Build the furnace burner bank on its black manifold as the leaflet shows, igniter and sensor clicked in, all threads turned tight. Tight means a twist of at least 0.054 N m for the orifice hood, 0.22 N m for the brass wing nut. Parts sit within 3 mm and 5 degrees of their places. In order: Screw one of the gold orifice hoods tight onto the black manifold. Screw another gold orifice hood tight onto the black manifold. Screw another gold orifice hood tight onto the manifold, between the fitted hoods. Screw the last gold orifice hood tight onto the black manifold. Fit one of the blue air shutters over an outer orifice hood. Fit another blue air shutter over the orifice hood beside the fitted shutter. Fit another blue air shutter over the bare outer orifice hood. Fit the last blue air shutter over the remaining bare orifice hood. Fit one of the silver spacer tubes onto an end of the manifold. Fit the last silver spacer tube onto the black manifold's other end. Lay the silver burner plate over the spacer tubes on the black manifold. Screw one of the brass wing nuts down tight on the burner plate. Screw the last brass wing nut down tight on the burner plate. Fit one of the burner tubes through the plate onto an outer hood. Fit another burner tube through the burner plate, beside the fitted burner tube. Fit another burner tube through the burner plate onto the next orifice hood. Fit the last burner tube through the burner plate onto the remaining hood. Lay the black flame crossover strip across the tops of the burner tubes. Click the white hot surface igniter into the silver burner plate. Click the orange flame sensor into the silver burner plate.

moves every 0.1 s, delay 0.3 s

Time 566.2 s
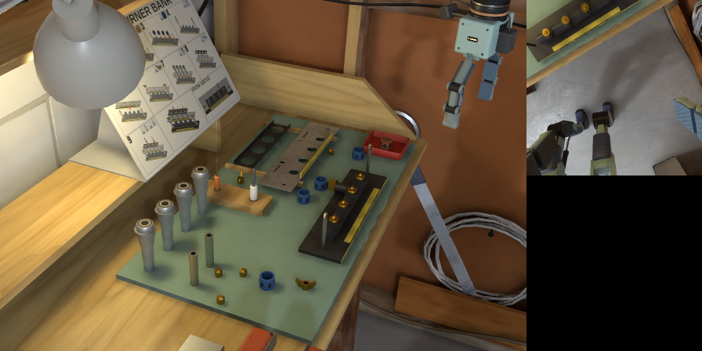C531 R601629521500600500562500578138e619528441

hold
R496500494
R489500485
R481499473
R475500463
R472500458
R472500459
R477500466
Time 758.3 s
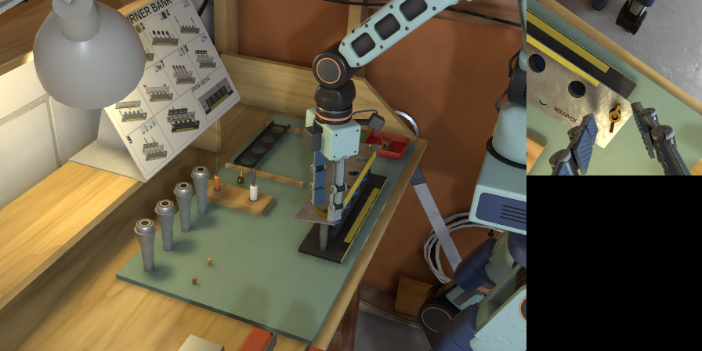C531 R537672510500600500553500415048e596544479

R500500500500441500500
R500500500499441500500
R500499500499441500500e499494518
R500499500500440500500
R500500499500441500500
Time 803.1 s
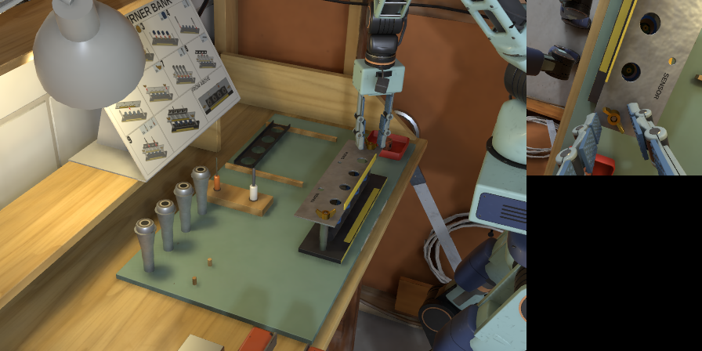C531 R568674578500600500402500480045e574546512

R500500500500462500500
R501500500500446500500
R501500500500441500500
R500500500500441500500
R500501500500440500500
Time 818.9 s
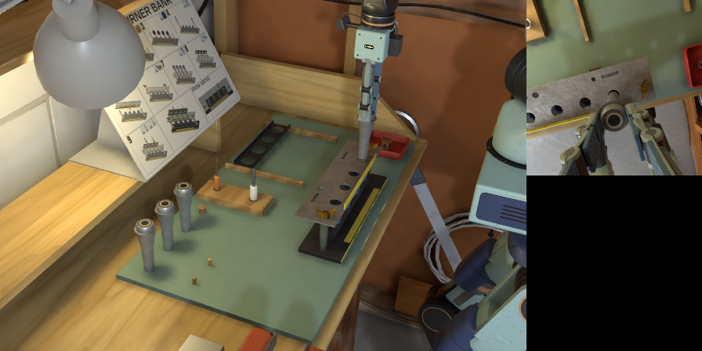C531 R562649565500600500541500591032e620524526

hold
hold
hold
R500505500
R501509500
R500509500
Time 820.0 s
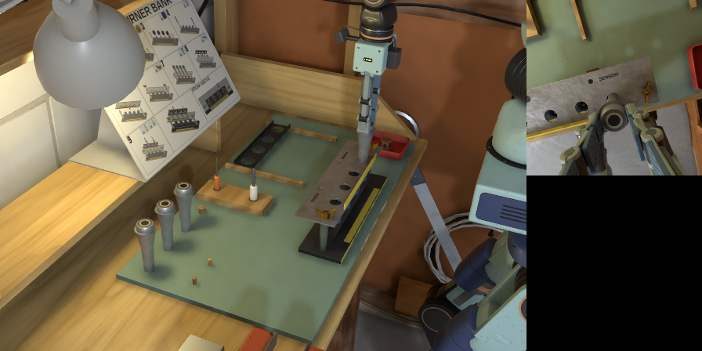C531 R562656565500600500541500591032e613526524

hold
hold
R501504500
R501508500
R500509500
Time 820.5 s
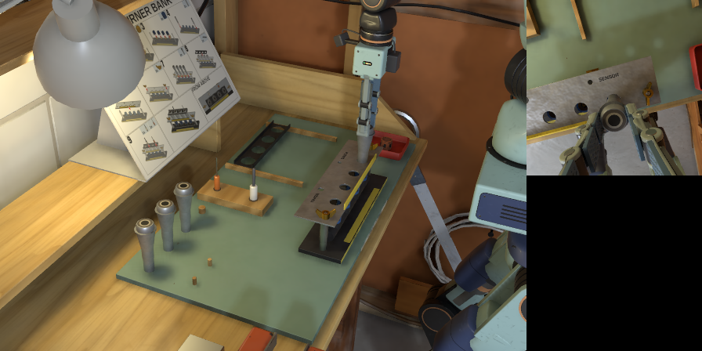C531 R562657565500600500541500591032e611526524

R499507500
R500504500
R500501500
hold
hold
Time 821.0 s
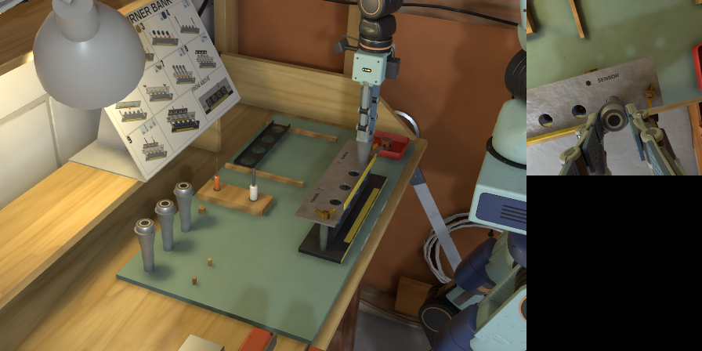C531 R562661565500600500541500591032e607527523

R500500500500500500514
hold
hold
hold
hold
hold
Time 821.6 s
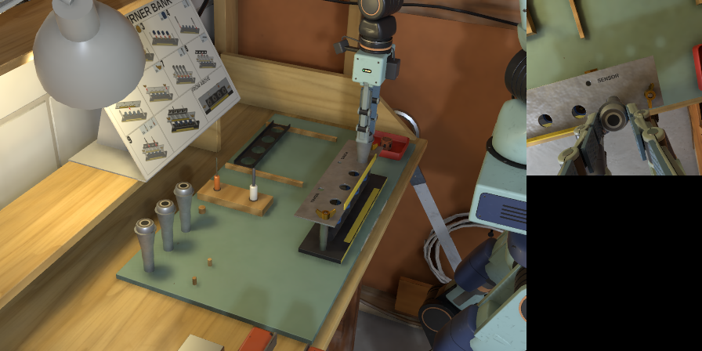C531 R562661565500600500541500591040e607527523

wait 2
R495489498
R488480496
R473480490
R458487485
R449496482
R447501481
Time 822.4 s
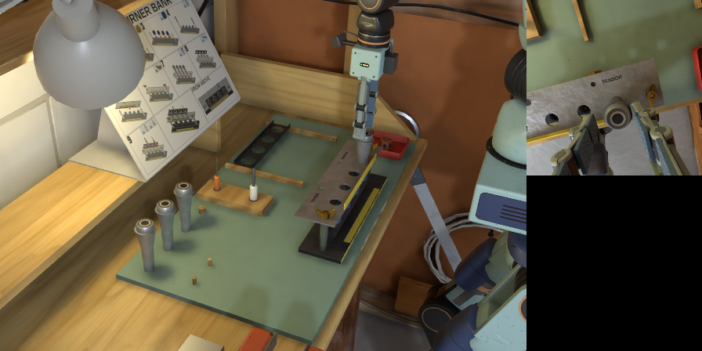C531 R560657564500600500541500591047e610526523

R447503481
R447504481
R448504481e466520486
R447504481
R447504481
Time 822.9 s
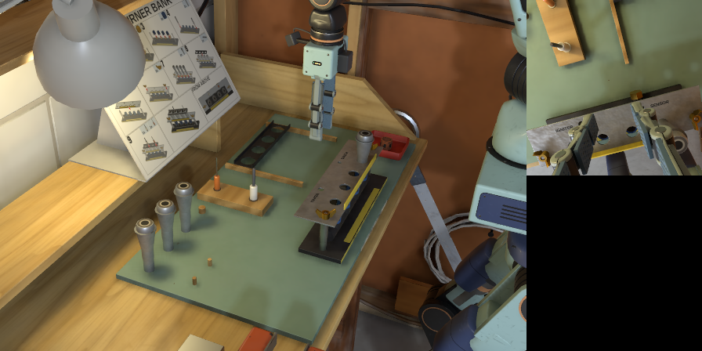C531 R534654554501600500541499591047e595532516

R447504482
R447504481
R447504481
R448504482
R448504482
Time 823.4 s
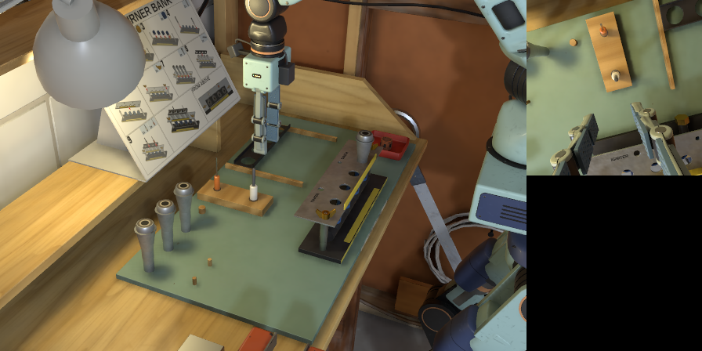C531 R506656543501600500541499591047e576545510

R450505483
R454507484
R466510489
R479511493
R490507497
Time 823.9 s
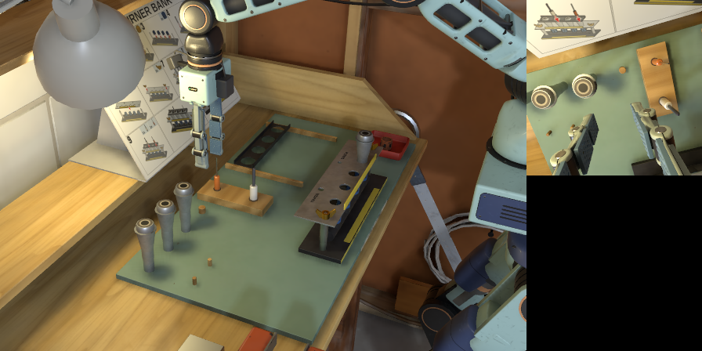C531 R478658531501600500541499591047e559564509

hold
hold
hold
R500508501
R500517501
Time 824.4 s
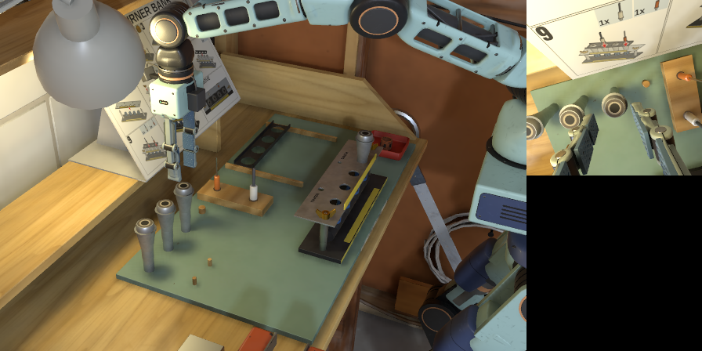C531 R467662527501600500541500591047e552576511

R500521501
R500520500e497508495
R500516500
R500511499
R500505500
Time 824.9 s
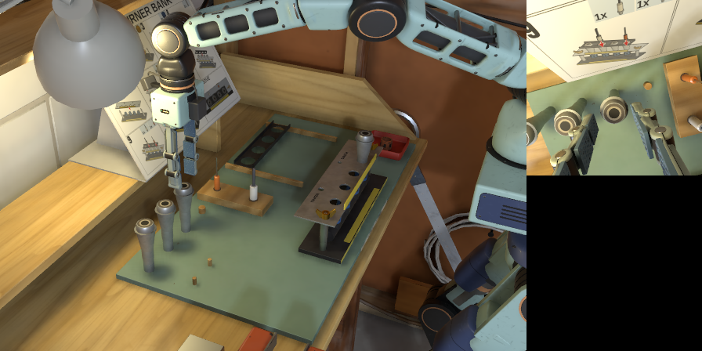C531 R467668528500600500541500591047e551577511

hold
R500500500
hold
R500500500500500500460
R500500500500500500460
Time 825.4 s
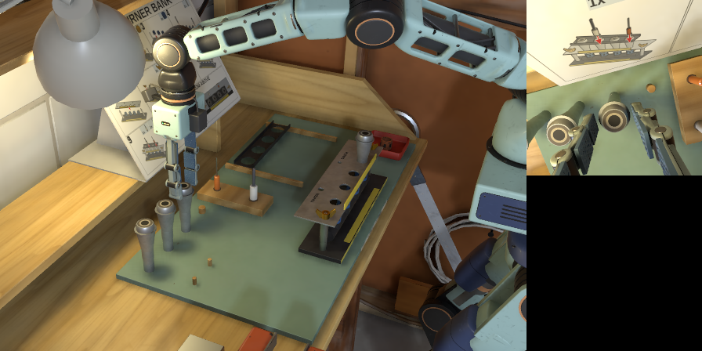C531 R467673527500600500541500591047e550580509

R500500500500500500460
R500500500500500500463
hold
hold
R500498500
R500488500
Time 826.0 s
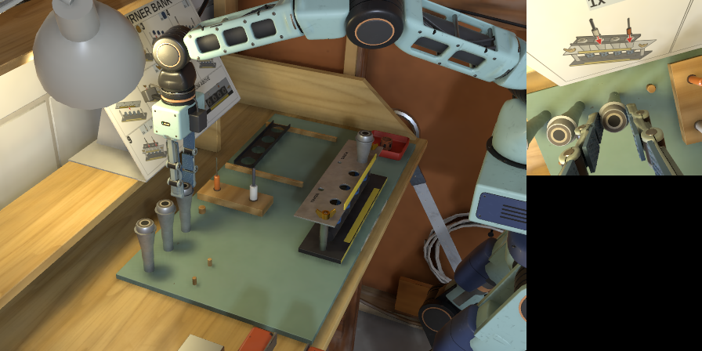C531 R467673527500600500541500591033e550580509

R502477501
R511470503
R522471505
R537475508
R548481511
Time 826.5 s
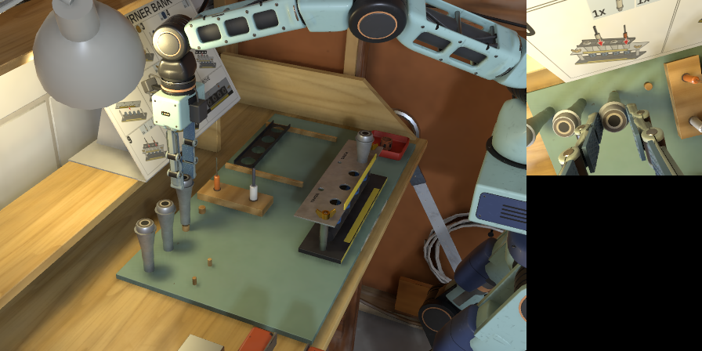C531 R468667528500600500541500591034e551577510

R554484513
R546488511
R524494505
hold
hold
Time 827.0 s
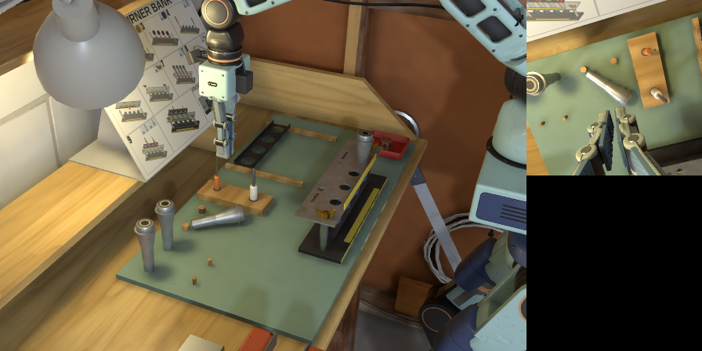C531 R491655534499600500541501591000e567554507

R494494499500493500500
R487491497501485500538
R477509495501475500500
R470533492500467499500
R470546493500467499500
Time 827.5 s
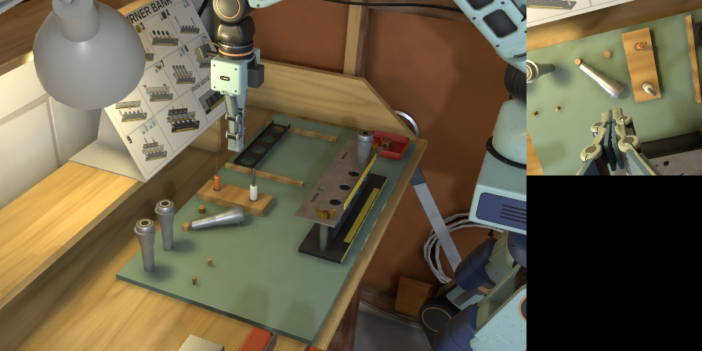C531 R492652534499600500534500594000e571550508

R475548494500471500500
R482546496499479501500
R488544497499487501500
R494535499500493501500
R497525499e494513497
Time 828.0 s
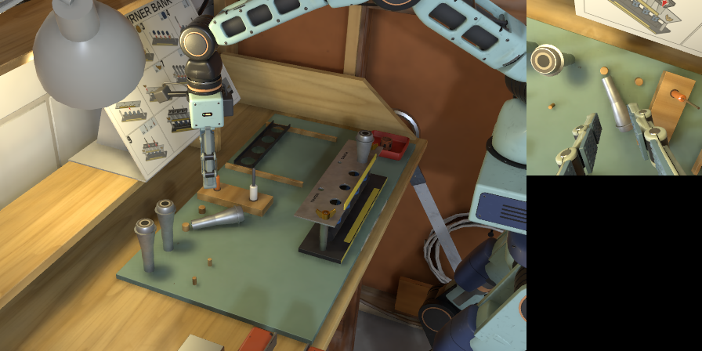C531 R479672530501600501480500598038e558564512

R499512500
R500505500500500501500
hold
hold
hold
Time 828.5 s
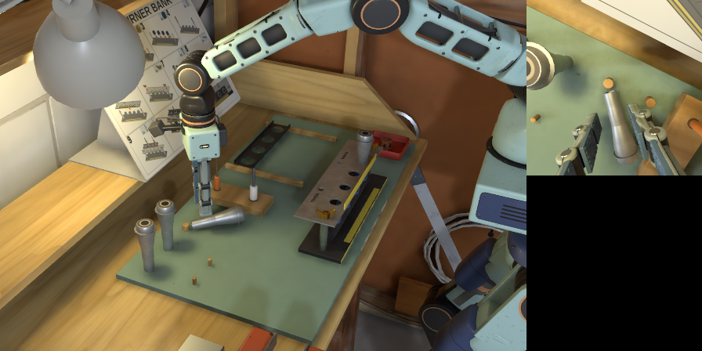C531 R476686530501600500471500596038e552574513

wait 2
R500508500
R500517500
R499521500
R500520500
R500516500
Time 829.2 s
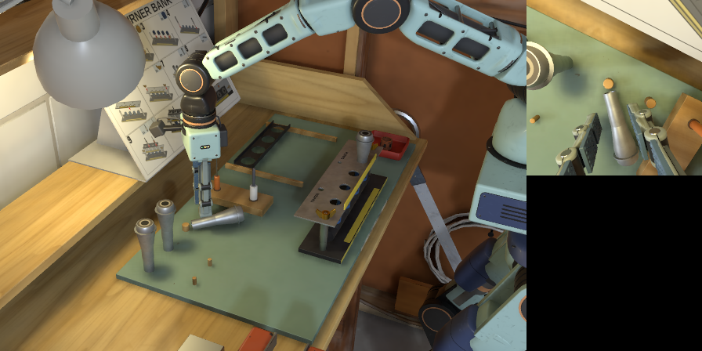C531 R476687530500600500471500596038e552575513

R500511500
R500506500
hold
hold
hold
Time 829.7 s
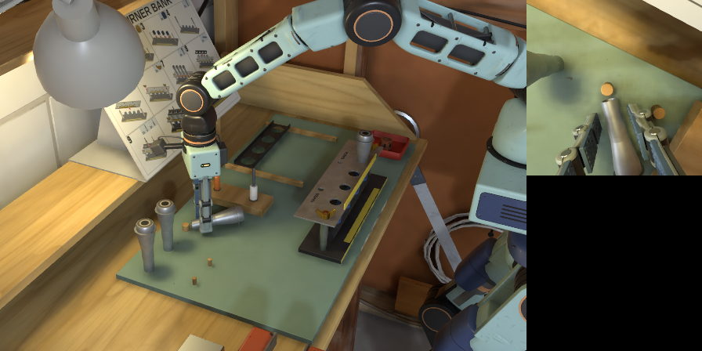C531 R476696530500600500471500596038e549580513

R500499500500500500462
hold
hold
hold
hold
hold
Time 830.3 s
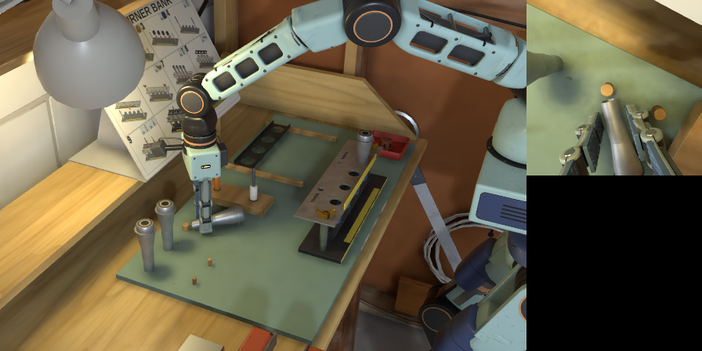C531 R476697530500600500471500596027e549580513

R501494498
R504484494
R509478484
R516482473500500498500
R516493473
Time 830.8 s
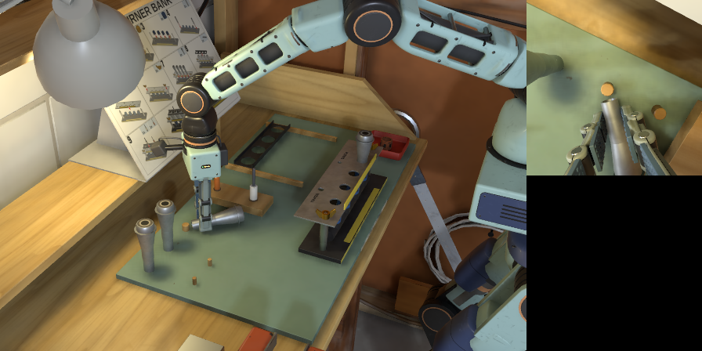C531 R477696530500600500471500596021e550579513

R510509485501500498500
R504514495
R501509499
R500501500
hold
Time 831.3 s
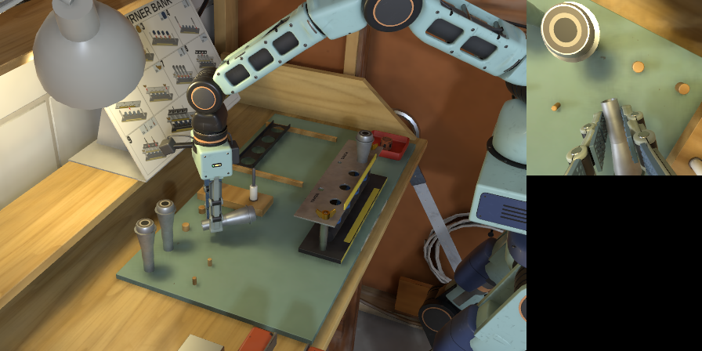C531 R483690519501600501471499596021e554572506

hold
R500504500
R500509500
R500509500
R499506500
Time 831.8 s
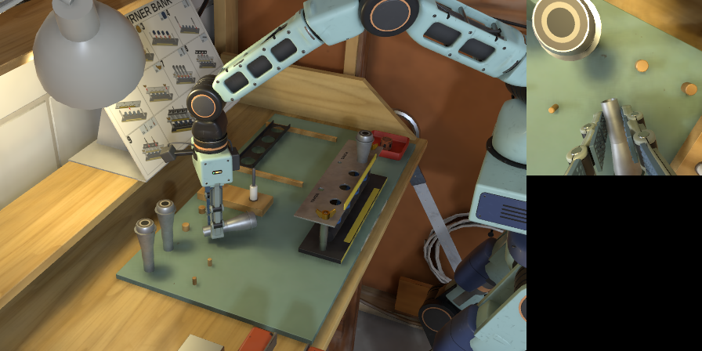C531 R483693519502600501471500596021e554573506

hold
R500501500
hold
hold
R500500500500500500517
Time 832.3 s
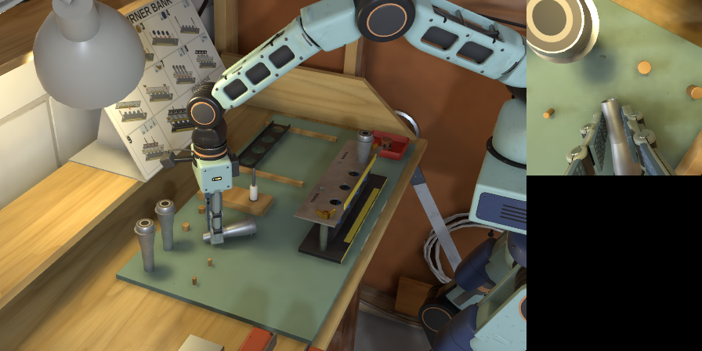C531 R483696519502600501471500596021e553575506

hold
hold
hold
hold
hold
hold
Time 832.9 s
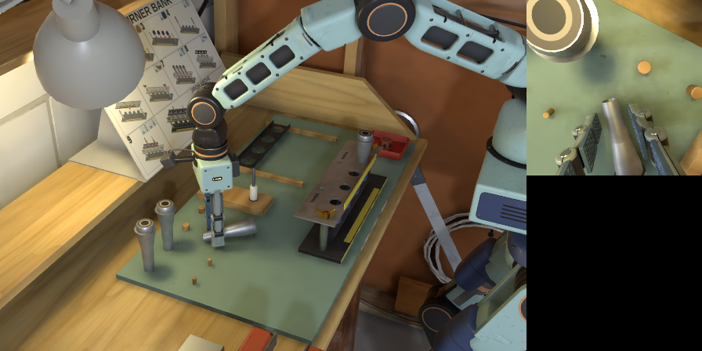C531 R483696519502600501472500596038e553575507

hold
hold
R502487500500494499500e503494498
R504475501501486497516
R507472503503472495500
R511477504504457492500
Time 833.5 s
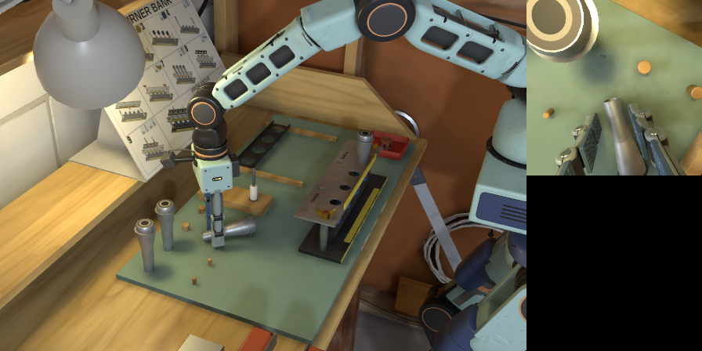C531 R483696519502600501471500596038e553575507

R513483505507450492500
R514488506509448493500
R514490505510447495500e515481486
R513490505510448497500e520476485
R513490505511448499500
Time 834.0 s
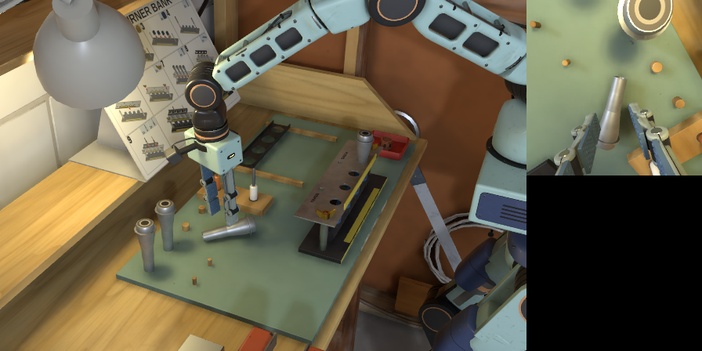C531 R488684521508599511422499563045e556568506

R513490505511448501500
R513489505511448503500
R512489505510448505500
R511490504509448507500
R511491503507448508500
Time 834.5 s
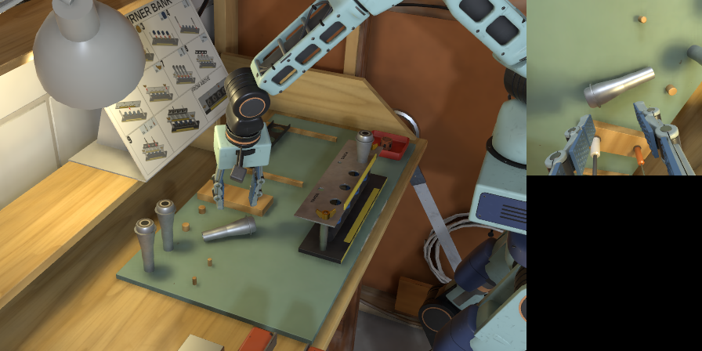C531 R495679524489594532405499468054e568554501

R513493502505448509500e519487495
R513497502502449510500e505497499
R510510501500455509500
R509525500499463507500
R505528501499478505500
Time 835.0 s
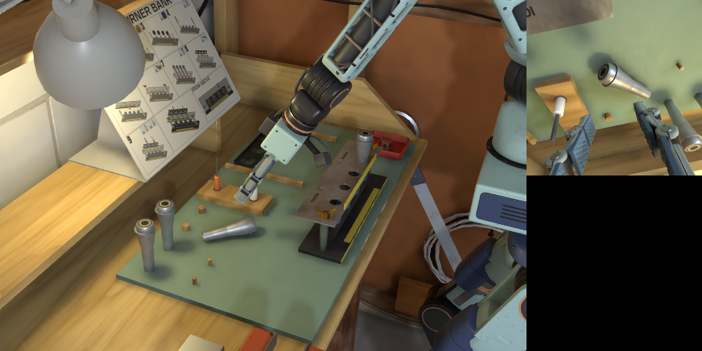C531 R501674527450585514475501403054e584541500

R502523501499491502500
R500512500
hold
hold
hold
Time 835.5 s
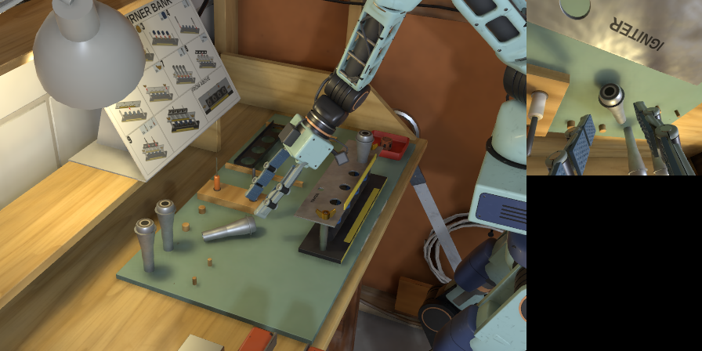C531 R505683527441579482531501405054e570552502

hold
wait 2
R500509500
R500518500
R499521500
R500520500
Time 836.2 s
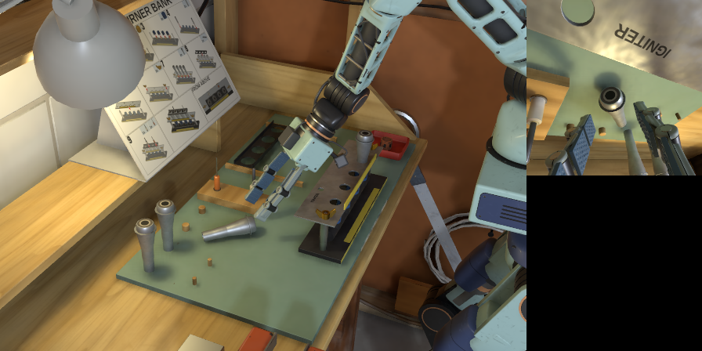C531 R505685528441579482531501405054e569553502

R501516500
R500511500
R500505500
hold
hold
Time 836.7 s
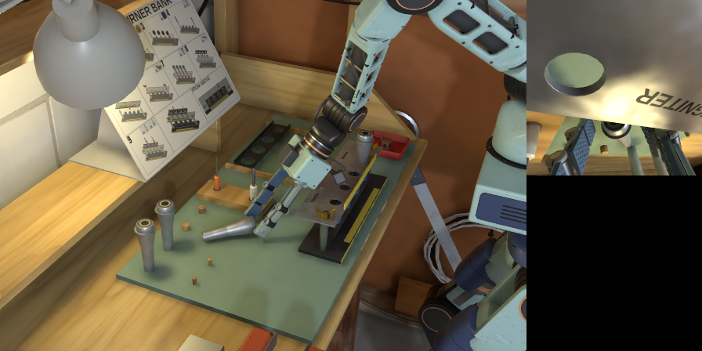C531 R505695527441579482531501405054e562562500

R500500500500501500460
R500501500500501500460
R500501500500500500460
R500500500500499500460
R500500500500500500467
hold
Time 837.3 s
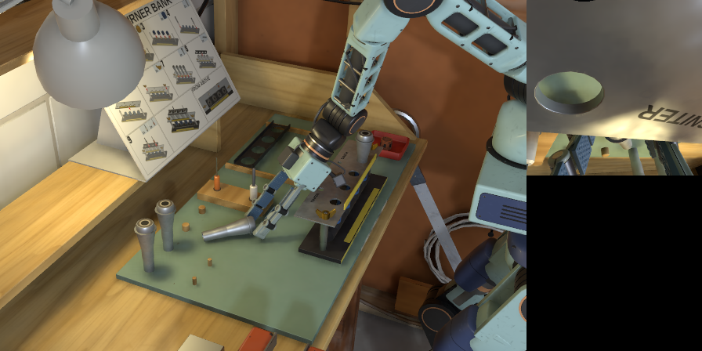C531 R505696527441579482530501405045e562563500

R500493500
R500481500
R501467500
R501456500
R504449501501504497500
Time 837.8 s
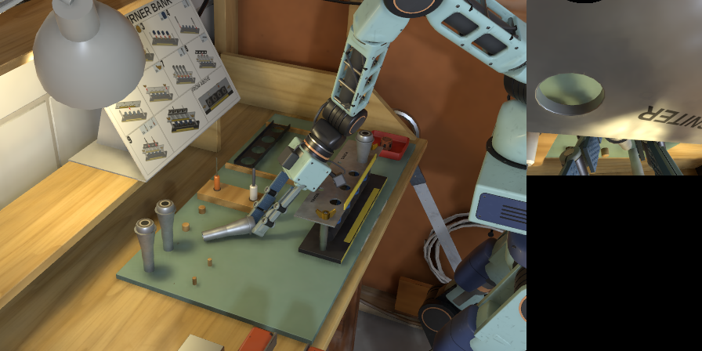C531 R505695527441579482530501405033e562562500

R510449504501511492500e558450512
R514458506501515489500e555458518
R512473507501514490500
R509484508501513491500
R509490507500513491500e512497485
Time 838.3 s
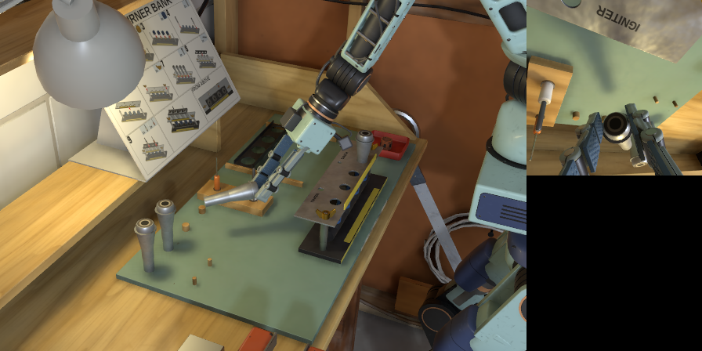C531 R508672528445582487523500403032e583540506

R510490506500513491500e507503470
R511490505500513491500
R513490507500516489500
R522489511496525483500
R530486514492535477500
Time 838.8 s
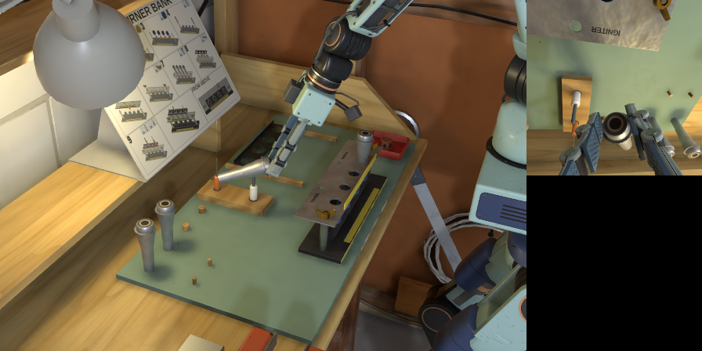C531 R514662532459591500498499400032e596534504

R535484516488540474500
R538483517484542474500
R537484517479542477500
R537483516475543481500
R536483515471543486500
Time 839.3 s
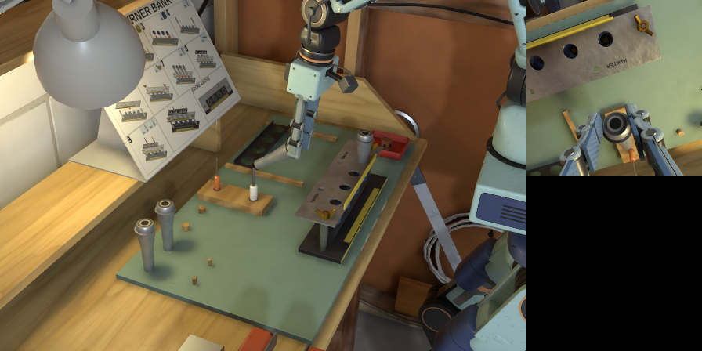C531 R527654538494600503448499415032e591542488

R535483514470542491500
R533488514470540495500
R530495513473537499500
R521505510481527501500
R511513506490515501500
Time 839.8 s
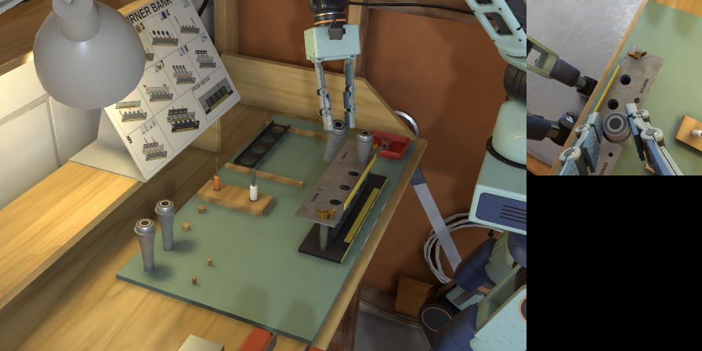C531 R546645548509588453402499478032e575545509

R504512502496506500500
hold
hold
hold
hold
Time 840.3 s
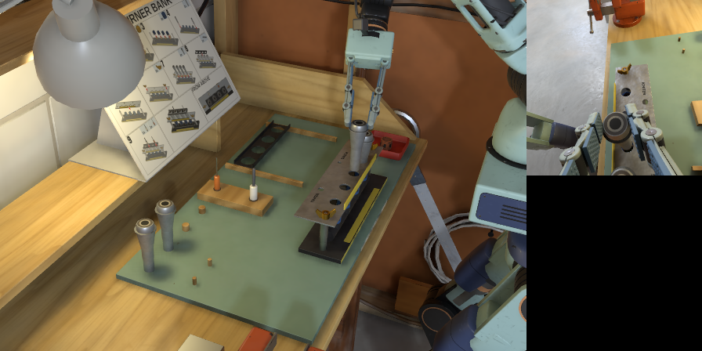C531 R556648552484569429402499521032e570549530

hold
hold
R500504501
R500508501
R500509501
R501508501
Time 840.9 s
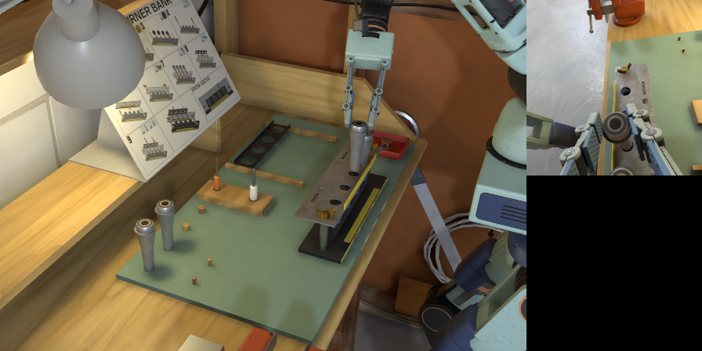C531 R556648552484569430402499521032e570549530

hold
R500501500
hold
hold
R500505500
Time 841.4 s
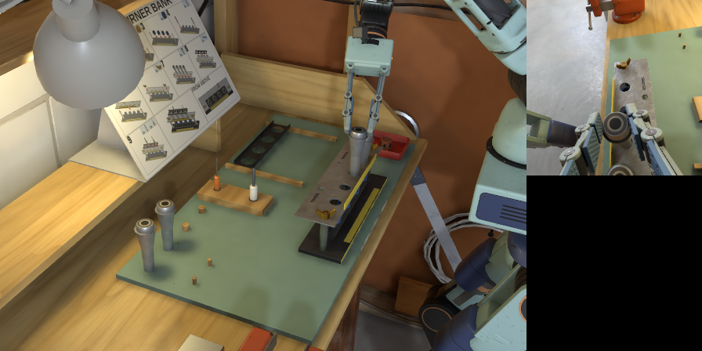C531 R556652553484569430402499521032e568551531

R501510500
R501510500
R500507500
R500505500
R500507500
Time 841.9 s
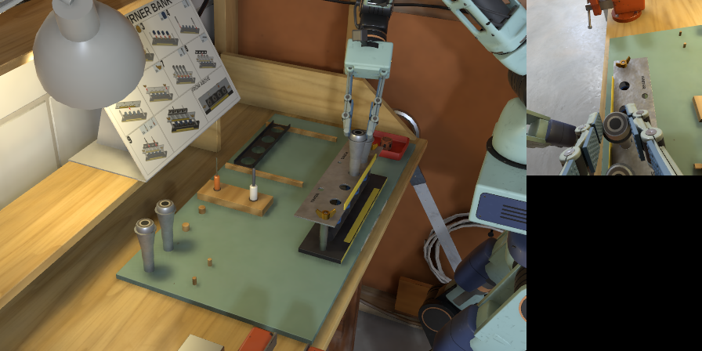C531 R556654553484569430402499521032e567552532

hold
R500507501
hold
hold
R500502501
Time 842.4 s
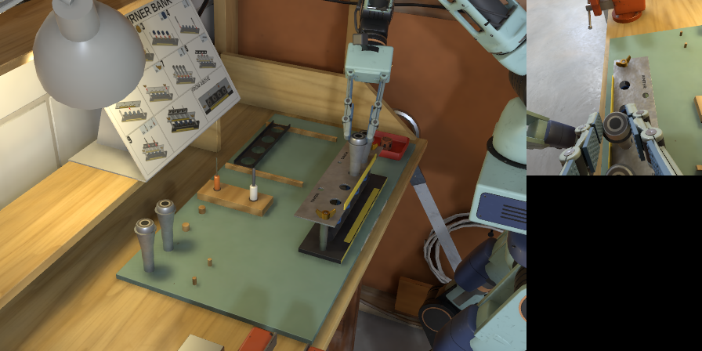C531 R557655552484568429402499521033e566553533

R500498501
R500497501
hold
hold
hold
hold
